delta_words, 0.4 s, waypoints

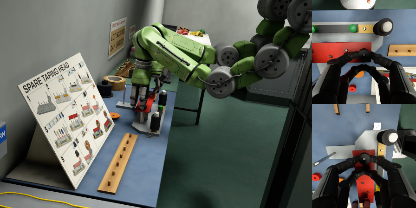R 24 437 1279, 0 100 0, 99 0 -14, 18, tips 18 -16 145, 18 18 145, -18 5 145, -18 -3 145. L -12 437 1125, 0 100 0, -16 0 -99, 19, tips 19 17 145, 18 -18 145, -18 -5 146, -18 4 146. Base. Camera 525, 5 35 93, 99 -13 0

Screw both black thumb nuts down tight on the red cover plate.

R left 8 up 1 away 3 cw 29 close 15t500543469i500445453m500450448r500549447 L right 4 up 1 away 9 cw 31 close 15t499460472i500555451m500552443r500449442 B500500500
